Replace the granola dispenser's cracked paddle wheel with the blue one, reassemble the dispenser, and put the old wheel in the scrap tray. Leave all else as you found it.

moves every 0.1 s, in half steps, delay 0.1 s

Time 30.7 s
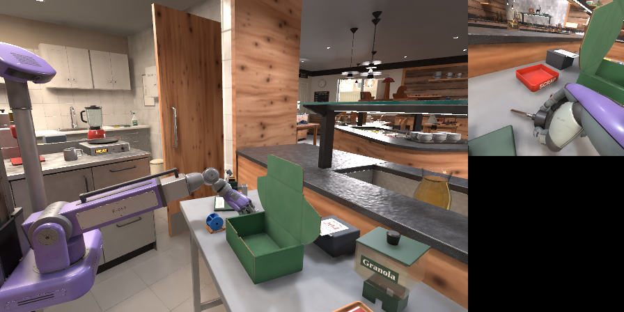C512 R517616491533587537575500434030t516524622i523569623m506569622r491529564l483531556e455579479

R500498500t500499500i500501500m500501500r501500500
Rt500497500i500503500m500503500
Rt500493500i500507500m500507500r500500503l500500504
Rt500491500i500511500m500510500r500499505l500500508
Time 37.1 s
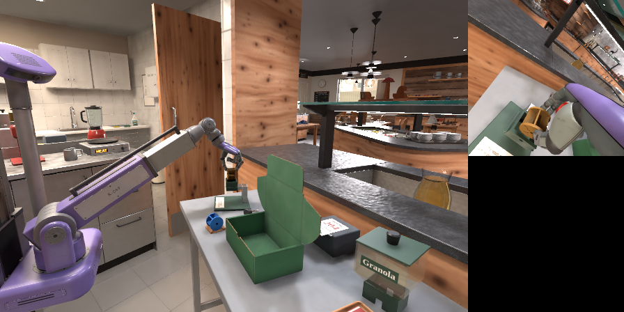C512 R501572524500600500600500507035t515520622i524570623m507571622r492529570l484530560e456533506

R571476455480498498500t503524493r500499496l500501499
R591498442476498498500
R595518438474498497500
R593538438472498497500r500500497l500501499
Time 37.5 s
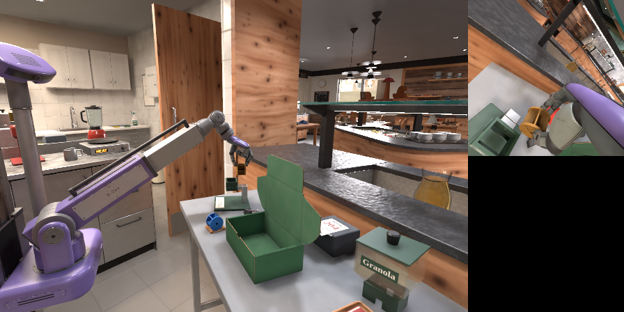C512 R516569514501599486600500508035t515520622i524570623m506570623r492528567l484530558e471531504

R589550442474498497500
R587556444474498497500
R585558444474498497500
R585560444474498497500
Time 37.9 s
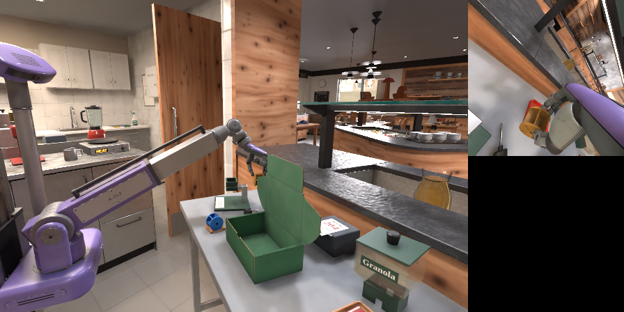C512 R534579502502595468600501509035t515520622i524570623m506570623r492528565l483531557e486541502

R587560442474496497500r500501498
R583556442474496497500
R581556444476498494500
R567548455480498494500
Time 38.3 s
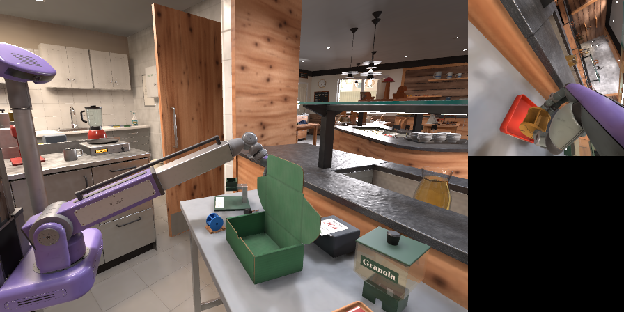C512 R552591490504587451599501511035t515520622i524570623m506570623r492529564l483531556e501553498

R549538467484498496500
R528520479
R510508490496500498500
hold
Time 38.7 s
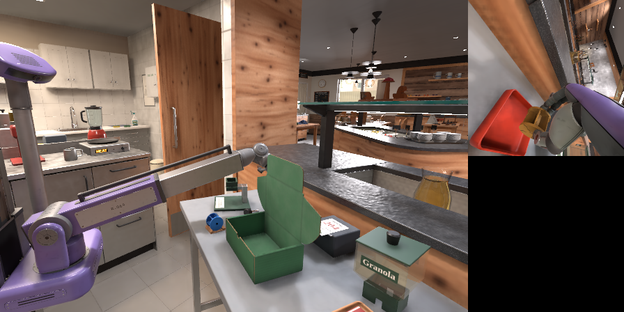C512 R561598484506582444599500512035t515520622i524570623m506570623r492529564l483531556e508560497

R498498500
hold
hold
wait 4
R496510498
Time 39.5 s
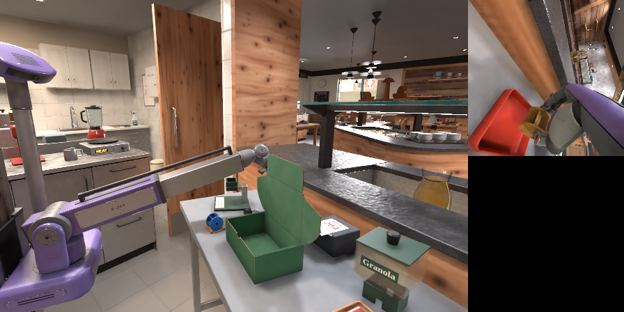C512 R561598484507582443599500512035t515520622i524570623m506570623r492529564l483531556e507560497

R494524496
R494536496
R494540494
R494536496
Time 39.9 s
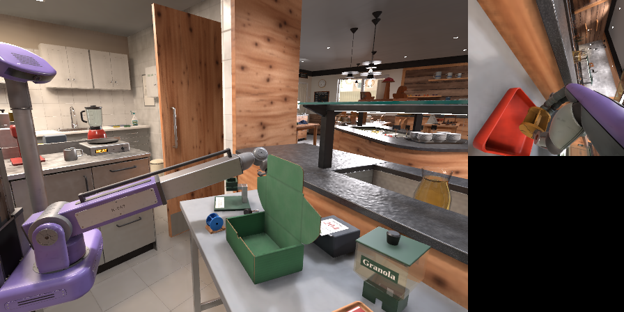C512 R560603484507582443599500512035t515520622i524570623m506570623r492529564l483531556e506566497

R496526496
R498514498
R498504498
R498500498500500502500t504524493m500488496
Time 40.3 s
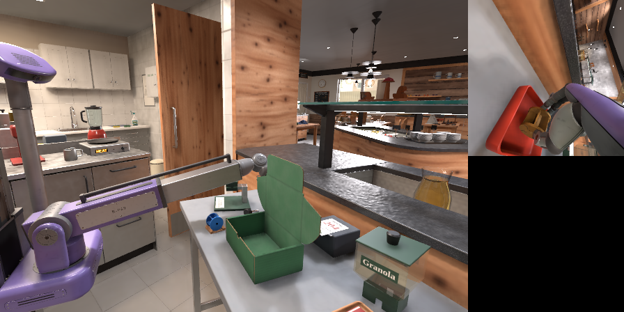C512 R560608484507582443599500512035t515520622i524570623m506570623r492529564l483531556e506569497

hold
hold
R498498498t501513497i499493499m499494498
R498496498t499500500i499500500m499500500r500500499
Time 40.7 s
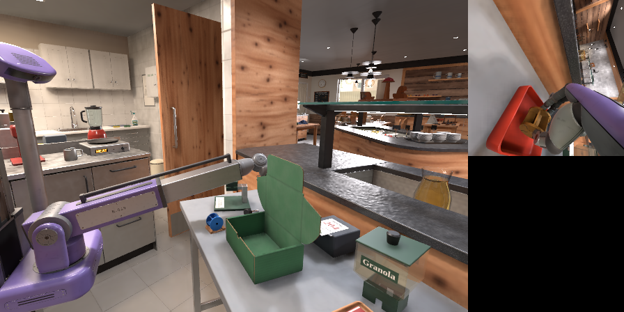C512 R559608484506582443599500512035t516520622i524570623m507570622r492529564l483531556e506569497

Ri500501500m500501500r500500499
Rt500499500m500501500r499500500
Ri500501500m500501500r499500500
Rt500499500i500501500m500501500r500500499
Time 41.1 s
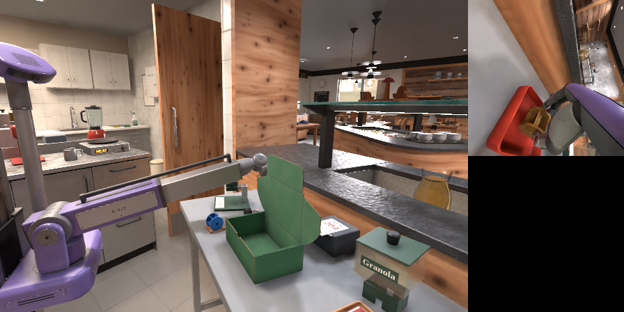C512 R559608484506582443599501512039t516518622i524572623m506572623r492529565l483531556e506569497

Rt500496500i500505500m500505500r500500501l500500501
Rt499493499i500509500m500509500r500500503l500500502
R500498498t500493500i500511500m500510500r499502509l500500508
Rt500496500m500507500l500501510
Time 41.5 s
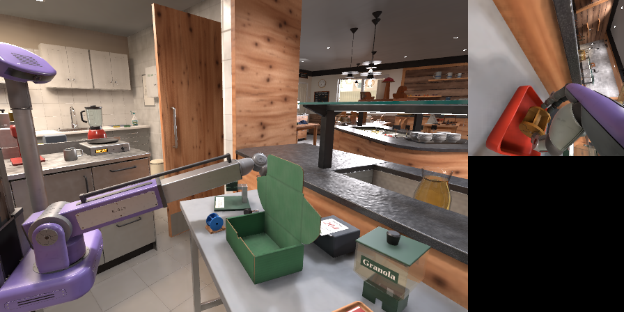C512 R559608484506582443599501512053t515512622i524580623m506580623r492529568l483531559e506569497

Rt500499500r500501506l500500506
Rr500501504
R498490504t500497500i500503500m500504500r500501503l500501502
R496478512r500501503l500501505
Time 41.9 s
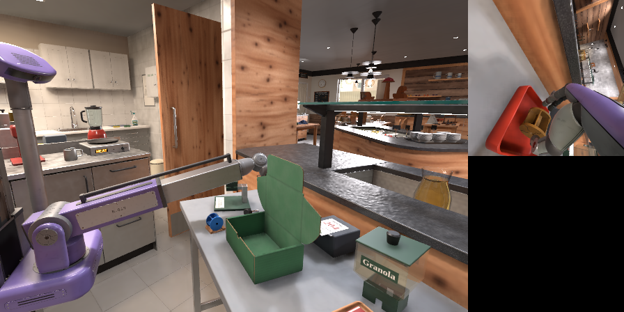C512 R559607484506582443599501512061t515510622i524586623m506585623r492531576l483532566e506568497

R490458520502502498500
R480436522504506498500
R464418517506512496500
R448408507508518494500
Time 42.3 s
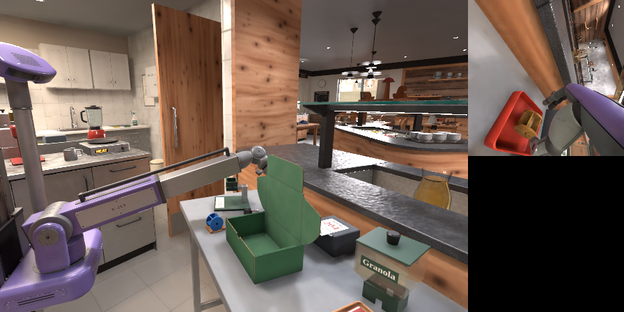C512 R556596488505583445600499508064t515508622i524587623m506587623r492531578l482532570e503559501

R436404499512524492500
R432406493512526492500
R430410489512526492500
R426412489512526492500
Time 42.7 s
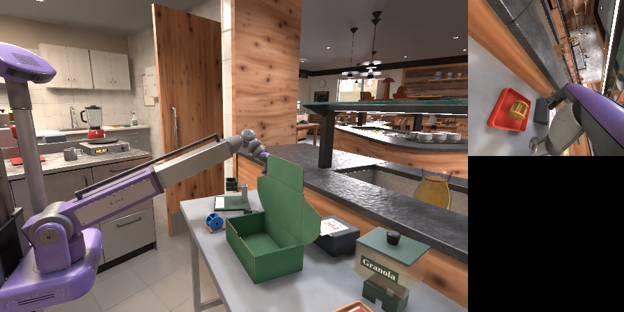C512 R542578488502587451599493490064t515508622i524587623m506587623r492531578l482532570e492543501

R424416489512528492500
R420418488514530492500
R416430482514530492500
R410442478516532492500
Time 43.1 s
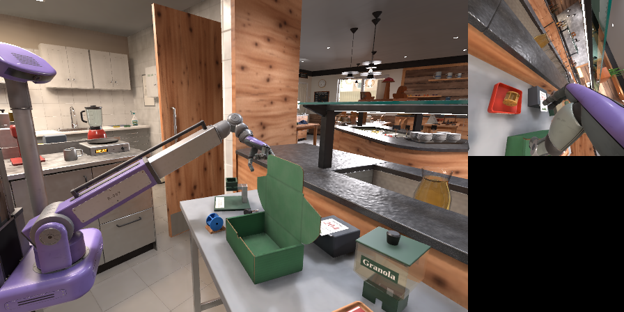C512 R526562486499592460595488470064t515508622i524587623m506587623r492531578l482532570e479529501

R409468472516532492500
R413496466516534492500
R421526462518534494500
R427552457518536494500
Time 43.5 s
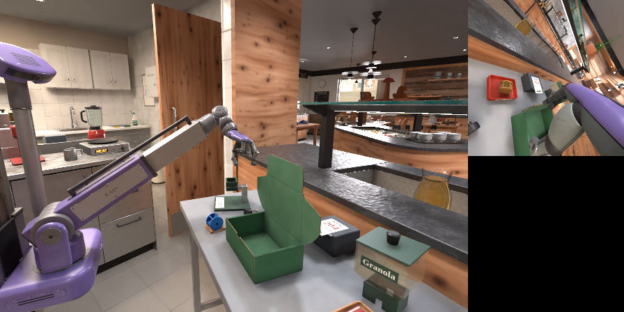C512 R509560481497596472585487448064t515508622i524587623m506587623r492531578l482532570e465527495

R433570455518534494500
R437582457518534494500
R441588459520532496500
R445590461518532496500
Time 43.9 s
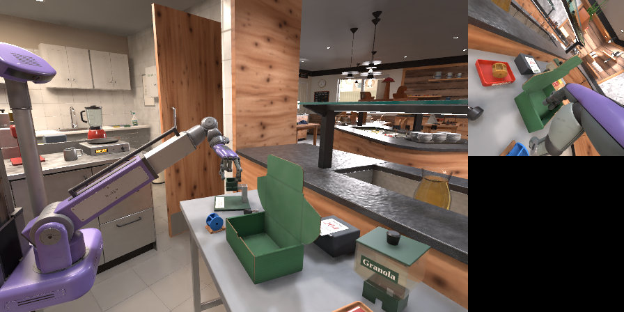C512 R496576473497599485570492429064t515508622i524587623m506587623r492531578l482532570e456540487

R449592463518532496500
R453588467516530494500
R461574473514524496500
R472552481510518496500
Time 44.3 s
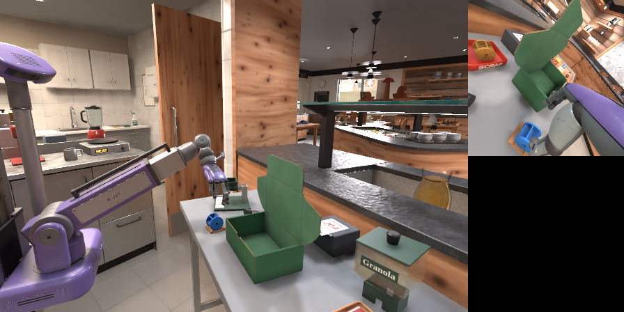C512 R486596466500600498552499415064t515508622i524587623m506587623r492531578l482532570e448554480

R484528488506510498500
R494510494
hold
R500498498
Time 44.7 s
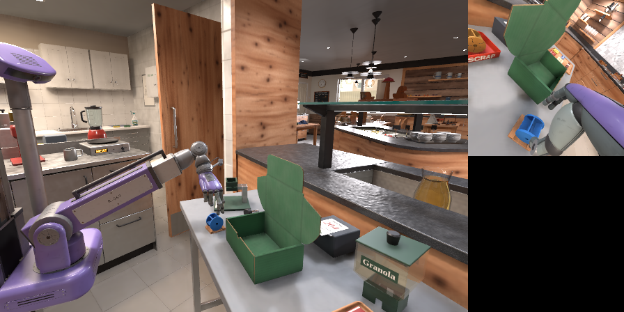C512 R485598466500600500549500413064t515508622i524587623m506587623r492531578l482532570e446557478

hold
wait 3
R498508498t500504500i499497500m500496500
R496518496t500505500i499495500m500495500
R494532496m500495500
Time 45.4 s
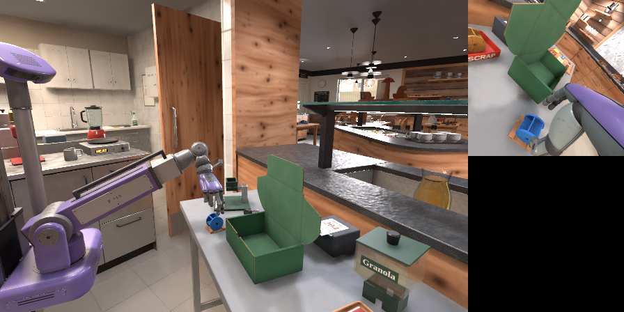C512 R484600465500600500550500413058t515511622i524584623m506584623r492531578l482532570e446559478

R494538496500502502500i500496500m500495500
R494534496t499502500i500496500m500495500
R498526498i500495500m500495500
R498514498t500503500i500496500m500495500
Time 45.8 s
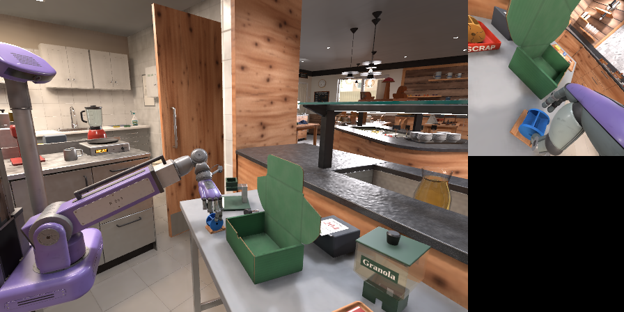C512 R483607465499600500549500413050t515514622i523579623m506578623r492531578l482532570e445565477

Rt500503500i500495500m500495500
Rt500504500i500495500m500495500
Ri500495500m500495500
Rt500503500i500495500m500495500
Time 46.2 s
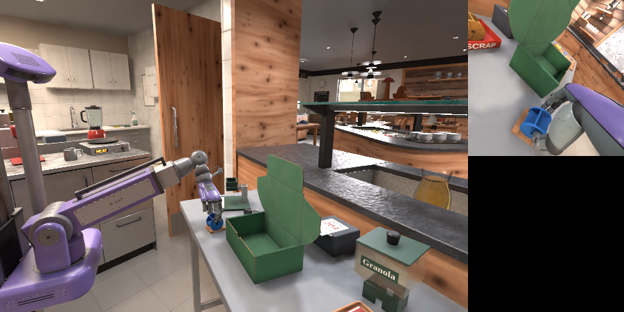C512 R483607465499600500549500413040t515517622i523573623m506572623r492531578l482532570e445565477

Rt500504500i500494500m500495500
Rt500500499i500494500m500501500
Rt500505499i500498500m500498499
Rt501515497i499495499m500494498r500499496l500500498
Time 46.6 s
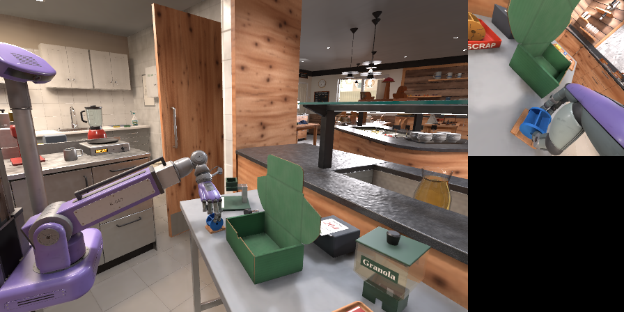C512 R483607465499600500549500413038t515517622i524569623m506570623r492531578l482532570e445565477

Rt502524494i499491497m499489496l501499496
Rt502525493i499488497m499488496r500499496
Ri499487497m499487496r500499496l501499496
Rr500499496l501499496
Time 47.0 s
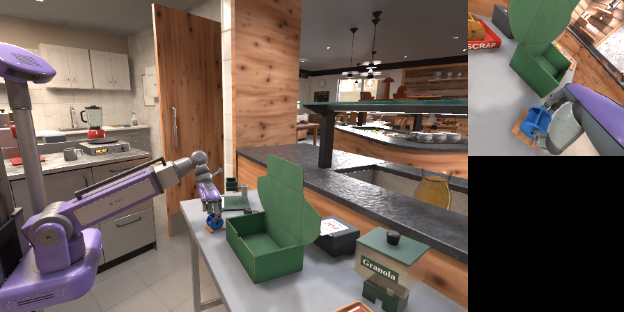C512 R483607465499600500549500413035t515520622i524569623m506569623r492530574l483531565e445565477

R500490498r500499496l501500496
R500474498m500488496r500499496l501500496
R504454506500496498500r500499496l501500497
R508436518500488498500r500499496l500500497
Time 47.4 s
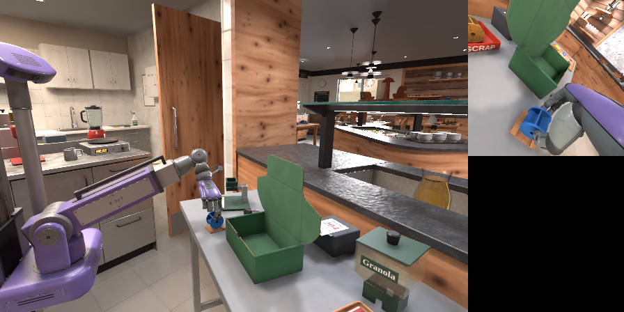C512 R484603465500600500549500413035t515519622i524569623m506569623r492529569l484530560e445561478

R517430532498478496500r500499496
R523434546498470494500
R529436557498464494500r500500496l500501499
R529440561496462494500
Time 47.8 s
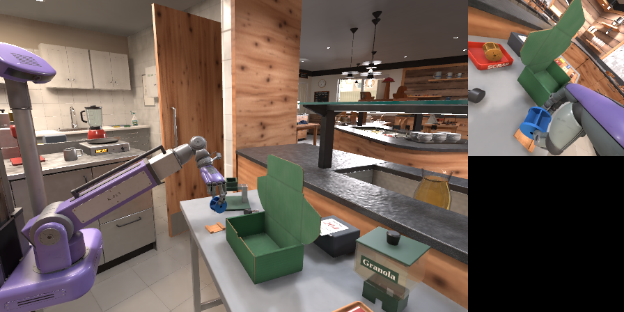C512 R488589474503600499565497424035t515519622i524569623m506569623r492528566l483531558e446551483

R527444563496460492500
R525448566498460492500
R521452568498460492500
R519460570498462492500
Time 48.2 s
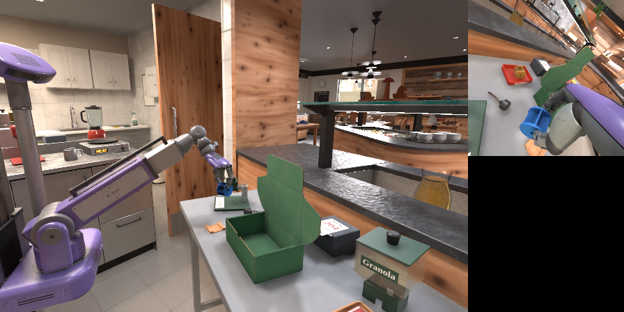C512 R494579488508600497583492445035t515519622i524569623m506569623r492528565l483531557e445543490

R515462572498462492500
R513462574498460492500
R509462574498460492500
R505466576498460494500
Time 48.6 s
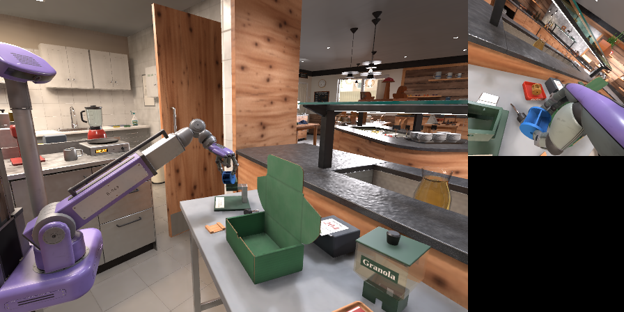C512 R497571503514599497594486470035t515519622i524569623m506569623r492528565l483531557e444538497

R503474576498462494500
R499484576498462492500
R497500568500466494500
R495514558500470494500
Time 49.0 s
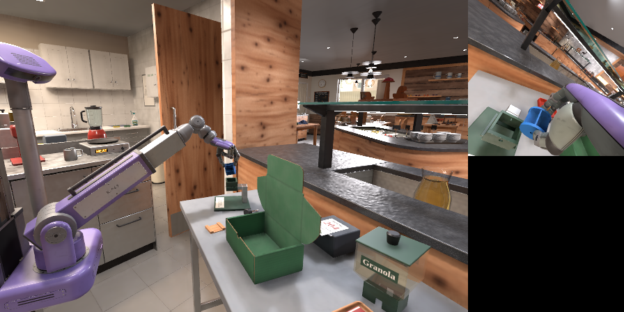C512 R497568518519598499598481496035t515519622i524569623m506569623r492528565l483531557e443536503

R497528540500478496500
R496536518
R498530504502496500500
Rt503524493r500501498
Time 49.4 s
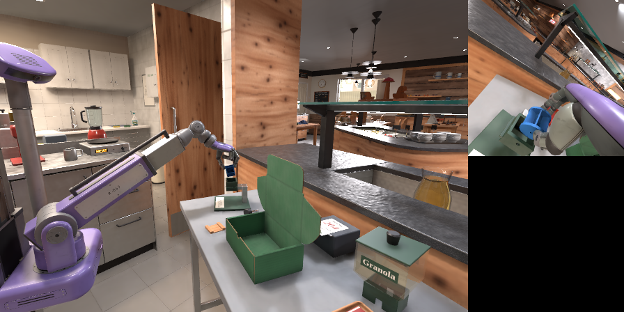C512 R497574524520598501598480506035t515519622i524569623m506569623r492528565l483531557e442542505

hold
hold
hold
hold
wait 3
